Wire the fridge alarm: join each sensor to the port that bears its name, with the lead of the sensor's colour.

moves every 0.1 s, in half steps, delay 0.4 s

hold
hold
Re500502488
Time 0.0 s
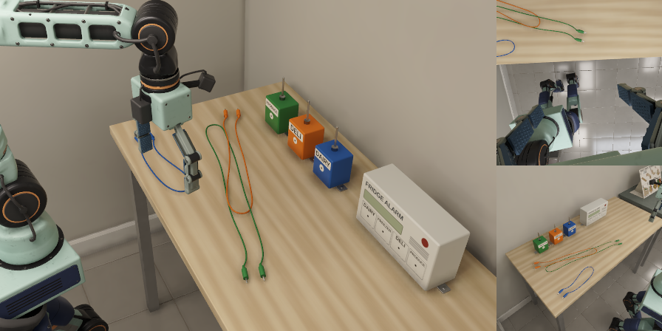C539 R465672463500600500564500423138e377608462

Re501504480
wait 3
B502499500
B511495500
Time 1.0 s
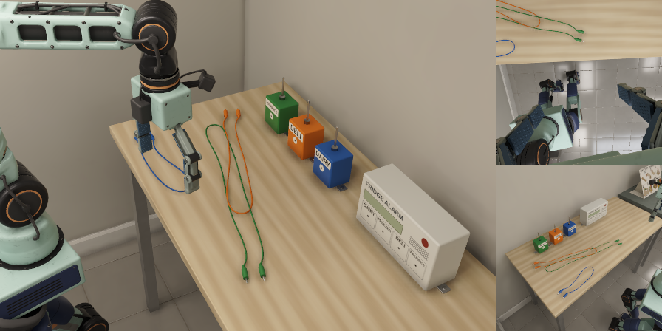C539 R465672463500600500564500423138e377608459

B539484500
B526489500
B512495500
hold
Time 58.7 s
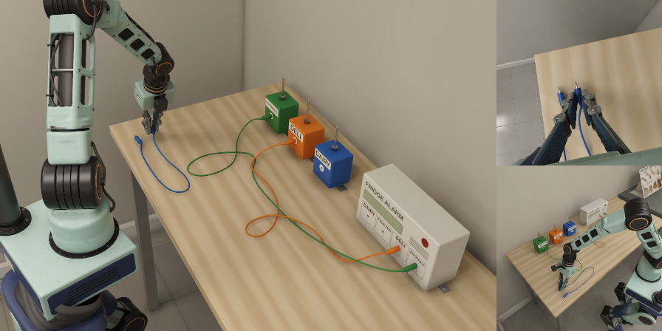C539 R432750610483594530587500550012e413624535

R580492451500536500500e511488478
R578496453500536500500e511492482
R576500455498534498500
R578502453498534498500
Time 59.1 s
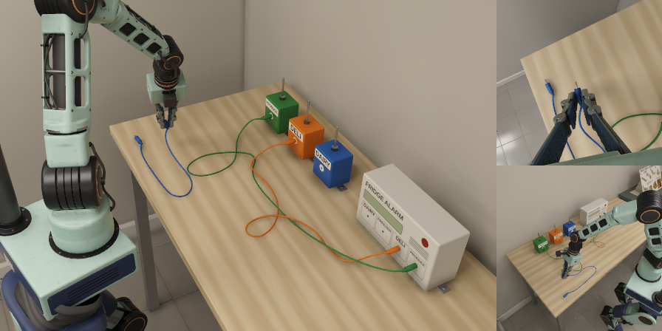C539 R448740600492594533597500523012e414617524

R580500453500536500500
R580500453500536500500
R576500455498534500500
R576502455498536500500e508506510
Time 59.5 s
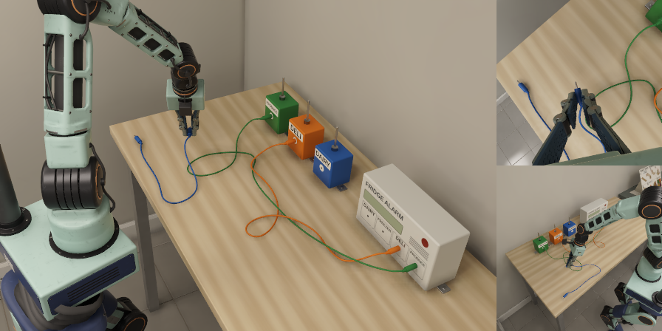C539 R463740591500594534600500500012e416616521

R578502453500536498500e510508514
R578500453500536498500
R576500455498534500500
R580500455498536500500
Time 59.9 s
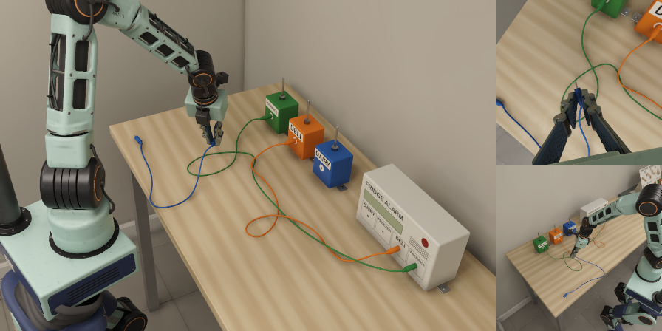C539 R480740580509594533596501472012e419615520

R579502457500536498500
R581504459500536498500
R583506465500534498500e525528539
R585510471500536500500
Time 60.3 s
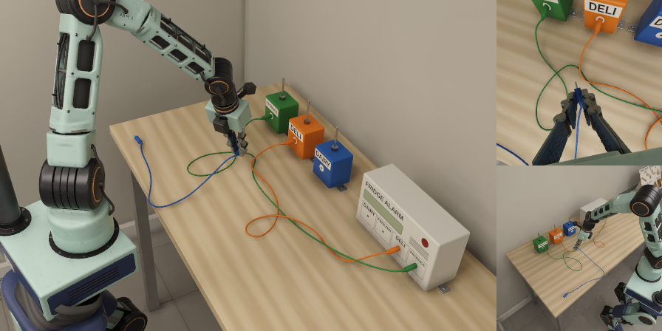C539 R498740570517594529585501448012e423617523

R585514477500536500500
R584518489500532498500
R576522505500528498500
R558524512500520498500
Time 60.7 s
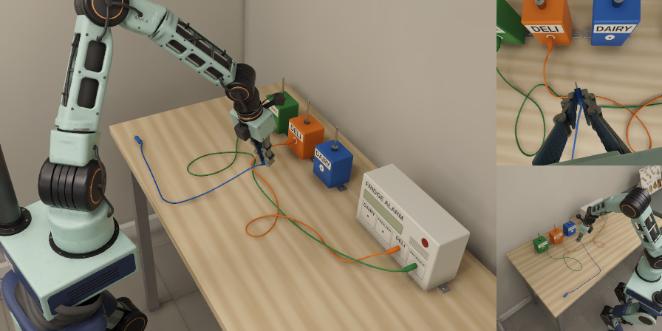C539 R516741561525594523568500427012e428622530

R540520515500512498500
R520510511
R506502504
hold
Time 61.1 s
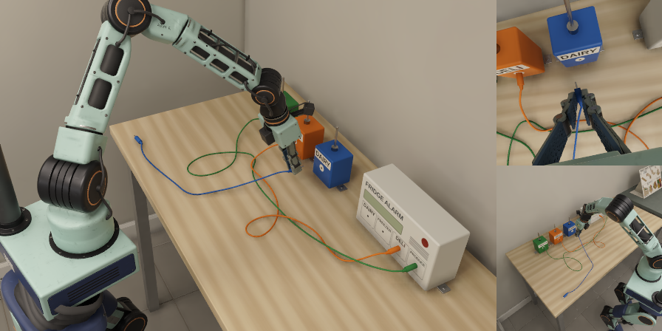C539 R533745560529594517549500413012e437632540

hold
hold
hold
R506498498
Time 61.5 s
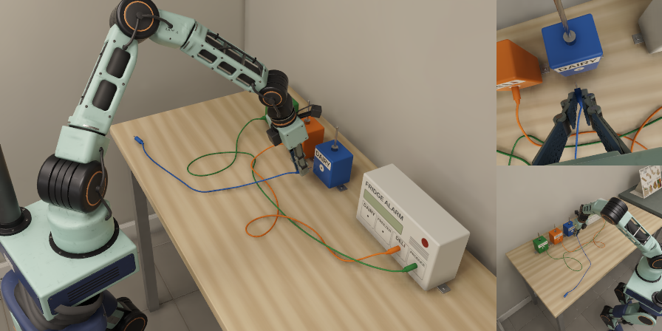C539 R537747562530594516546500411012e441637543

R510498496
R512500496
R510500496
R510500498
R510498498
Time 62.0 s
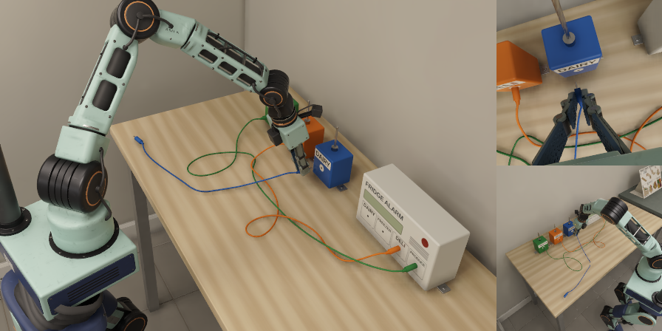C539 R538747561530594516546500411012e441637543

R510498498
R510500498
R510500502e506512508
R510500504
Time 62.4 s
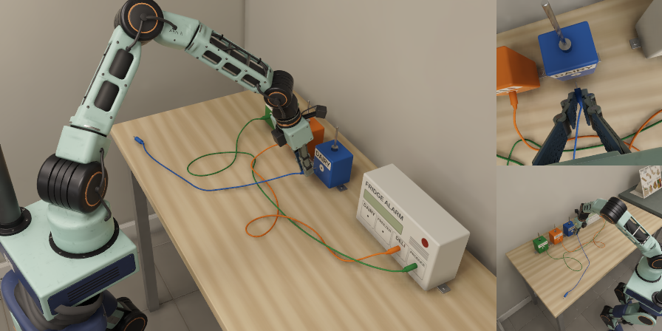C539 R540747561530594516546500411012e443638543

R510500506
R510500504
R510500504
R512500506
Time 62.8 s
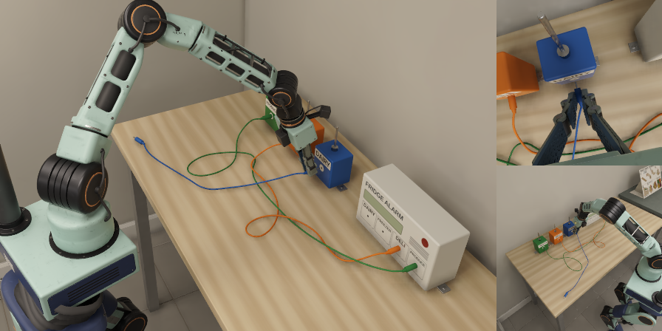C539 R543747561530594516546500411012e445640544

R512498506
R514498506
R516498507
R516498507
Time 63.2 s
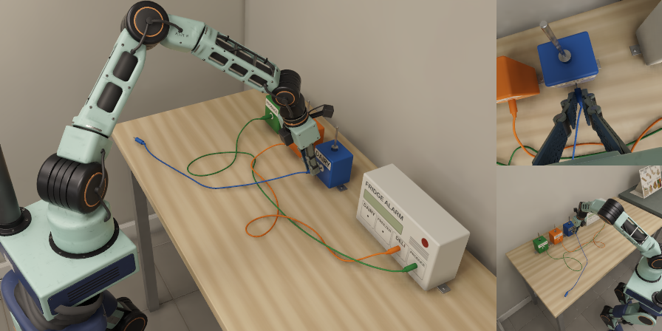C539 R545747562530594516546500411012e446641545

R520500509
R522500511
R526498513
R526498513
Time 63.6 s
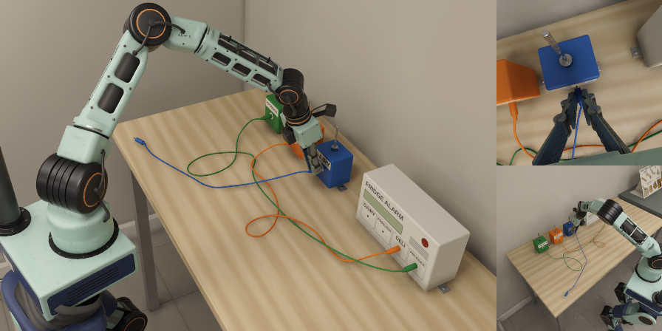C539 R546747562529595515546500411012e447642545

hold
hold
R508498502
R498498498
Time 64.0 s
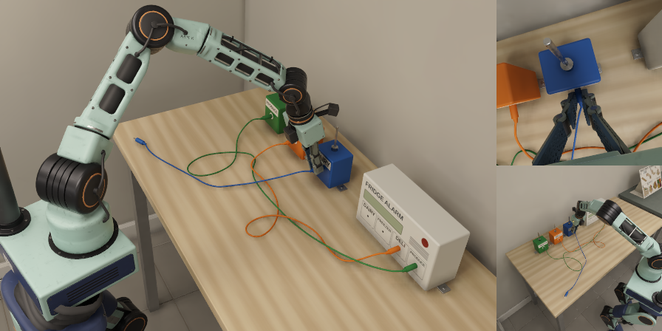C539 R547747563528595515546500411012e449643546

R496498496
hold
hold
R500500500
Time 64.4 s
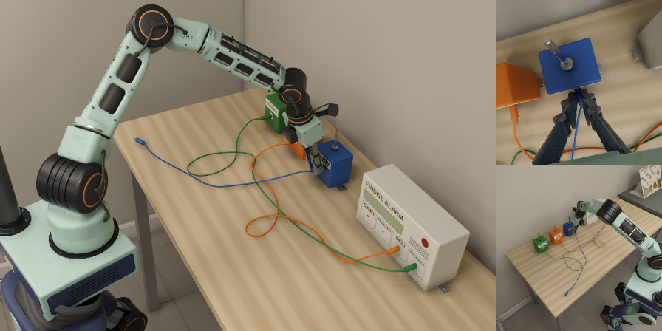C539 R547747563530594516546500411012e448642545

hold
hold
hold
R498500498500500500515
hold
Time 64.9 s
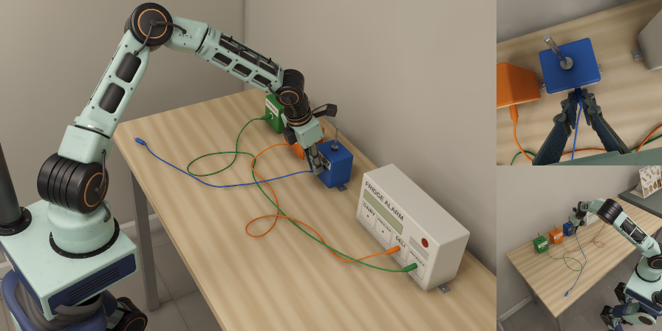C539 R547747563530594516546500411012e447642545

hold
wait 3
R500498500
hold
hold
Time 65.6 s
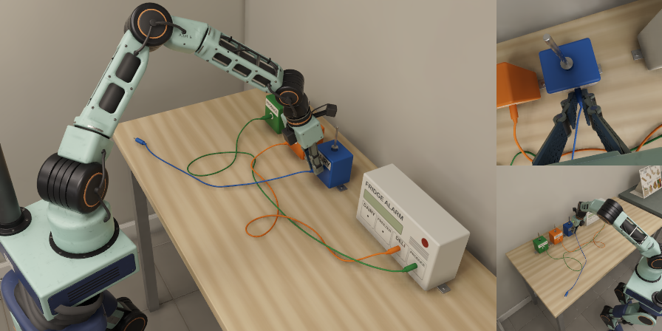C539 R547747563531594516546500411012e447642545

hold
R482478493
R462456489500496500500
R438450494500484500500
R424458503498472502500
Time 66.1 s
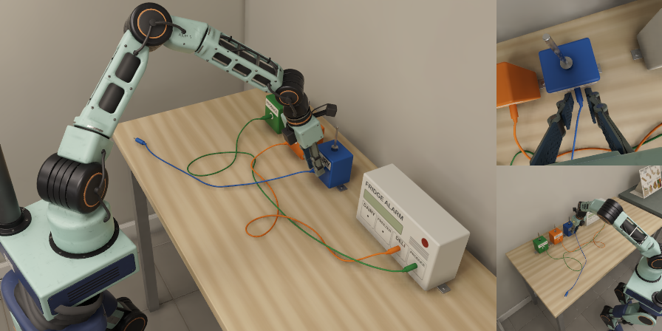C539 R547747563530594516546500411027e447642545

R422472513498466502500
R419482519500464502500e459458463
R423490521500464502500e465466467
R423492525500462502500e471470465
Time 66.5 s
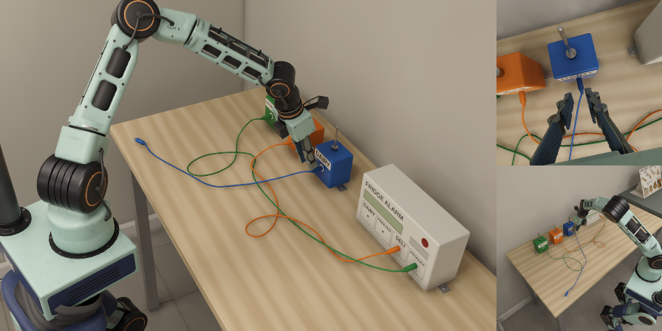C539 R537739562529594518553500415027e438631538

R425496528500464502500
R425498530500464500500
R425500530500464500500
R427500528500464502500
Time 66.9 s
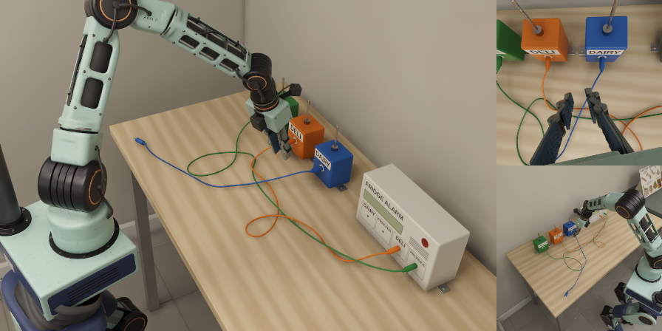C539 R519735566523594525574500433027e430622530

R425500530500464502500
R425500530500462502500
R425500528500462502500e484492485
R425500530500464500500
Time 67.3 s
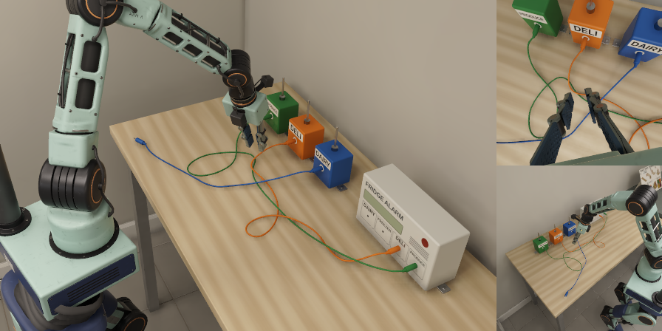C539 R503734572516594531590500456027e425617523

R425500532500464500500
R427500530500464502500
R427500530500464502500
R427500532500464500500
